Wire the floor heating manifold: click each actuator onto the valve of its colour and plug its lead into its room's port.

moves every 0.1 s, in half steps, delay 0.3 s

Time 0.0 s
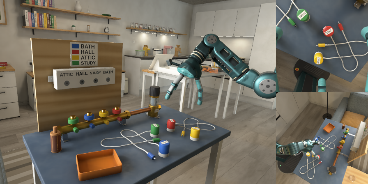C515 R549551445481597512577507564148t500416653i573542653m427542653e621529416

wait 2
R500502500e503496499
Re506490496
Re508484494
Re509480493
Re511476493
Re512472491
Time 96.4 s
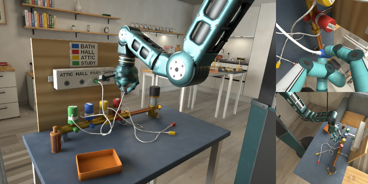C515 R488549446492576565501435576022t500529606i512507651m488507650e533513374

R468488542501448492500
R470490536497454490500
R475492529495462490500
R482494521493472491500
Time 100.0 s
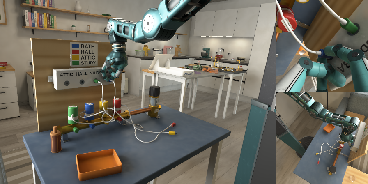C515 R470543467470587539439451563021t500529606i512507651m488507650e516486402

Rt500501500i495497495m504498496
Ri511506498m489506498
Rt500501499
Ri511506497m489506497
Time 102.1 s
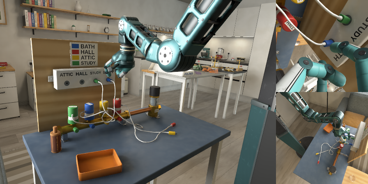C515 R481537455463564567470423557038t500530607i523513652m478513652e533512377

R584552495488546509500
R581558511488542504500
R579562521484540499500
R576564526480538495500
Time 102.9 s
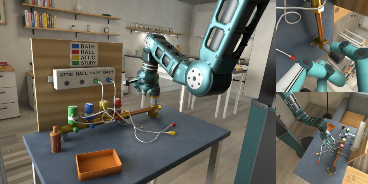C515 R514556451499574567516434573038t500530607i523513652m478513652e546518369

R576564531485538495500
R575562528490538499500
R568556524494534500500
R560550521498530499500
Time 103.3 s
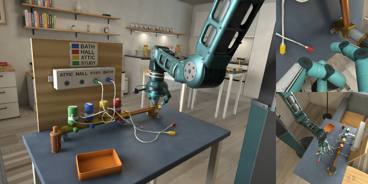C515 R530570457520583552533445576038t500530607i523513652m478513652e546514380

R545536516501522498500
R530524511500516500500
R515512505
R504504501502502501500
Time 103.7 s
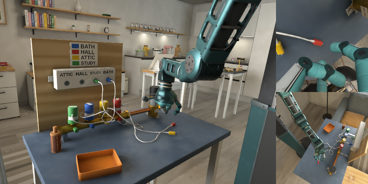C515 R545582462532585542551447568038t500530607i523513652m478513652e549511387

R500500500
hold
hold
hold
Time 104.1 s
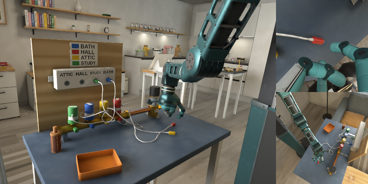C515 R548584463534585541554447565038t500530607i523513652m478513652e550510388

R500516500
R498534499
R498542499
R497542501
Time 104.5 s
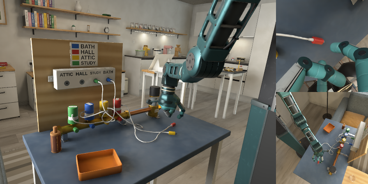C515 R548586463534585541554447565038t500530607i523513652m478513652e549510388

R499534502
R500524500
R500512500
hold
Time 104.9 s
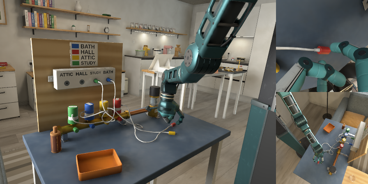C515 R548594463534585541554447565038t500530607i523513652m478513652e549507393

hold
hold
R501500498498500499500i491495500m508495500
Ri480489493m519489493
Ri480488491m520489492
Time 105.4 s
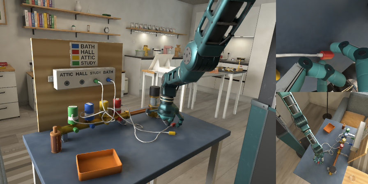C515 R548596463534585541554447565038t500530607i523513652m478513652e548506394

Ri478487485m520489489
Ri478487485m521488486
R500500500m521488485
hold
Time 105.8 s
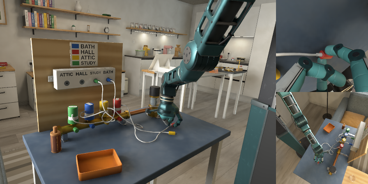C515 R548596463534585540554447566023t500530607i513507650m488507650e548506394

Ri479488486
hold
hold
R500478500500494500500
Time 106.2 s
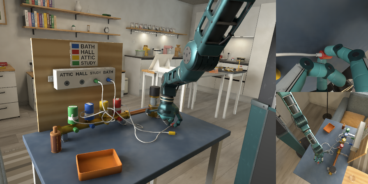C515 R548596463534585540554447566022t500530607i512507650m488507650e548506394

R496452499502484501500
R481432487503474499500
R460426475501468498500
R433434462501466498500
R414450455503466499500
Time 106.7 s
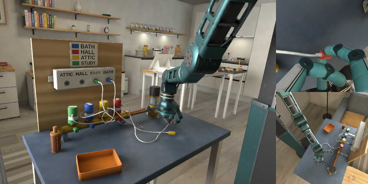C515 R547589463531585543549447569022t500530607i512507650m488507650e549511387

R406460453503466499500
R404460452502466501500
R405460450502466501500
R408460449504466501500
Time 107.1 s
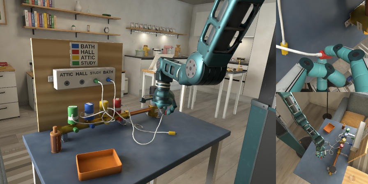C515 R532576455520584551530445578022t500530607i512507650m488507650e546515376

R409460451505466504500
R409460451505466504500
R406460453507466505500
R406460453508466507500
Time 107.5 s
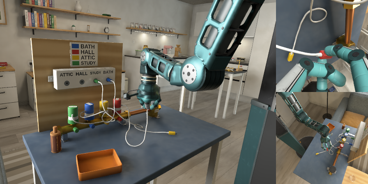C515 R511567445506582556510443582022t500530607i512507650m488507650e542517370

R406462453510466508500
R408462453508466507500
R406460459508466507500
R404458471507464505500
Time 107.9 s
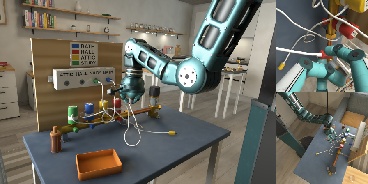C515 R488558434486578560489438578022t500530607i512507650m488507650e538517366

R401462497504460499500
R403466523501460496500
R415472544497464490500
R434478555494470487500
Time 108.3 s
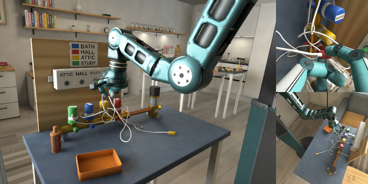C515 R467549428468575558471434569022t500530607i512507650m488507650e529514368

R456484548492478487500
R474492531491486488500
R489496513
R499498504
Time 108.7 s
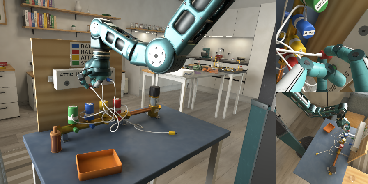C515 R452545438462580547451440563022t500530607i512507650m488507650e515502381

R503500499500500500500
hold
R499500502
R493500508
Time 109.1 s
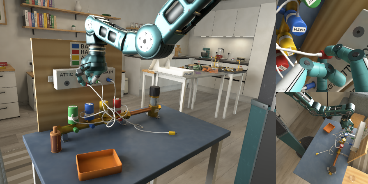C515 R450544440463582544447442563022t500530607i512507650m488507650e512498384

R487498514
R486496516
R489498513
R489498513
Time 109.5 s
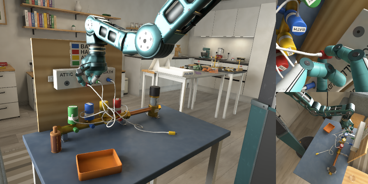C515 R449544441463582544447443563022t500530607i512507650m488507650e511496385

R490500511
R490500511
R490500511
R489498513500500500500
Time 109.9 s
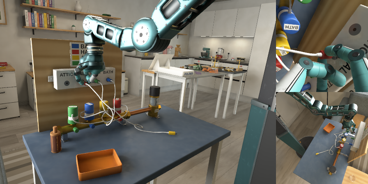C515 R447544444463582544447443563022t500530607i512507650m488507650e508493387

R486498516
R485500518
R483500519
hold
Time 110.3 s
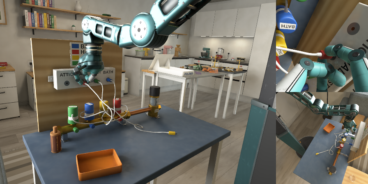C515 R446544445463582543447443563022t500530607i512507650m489507649e507490389

hold
hold
hold
R479500522
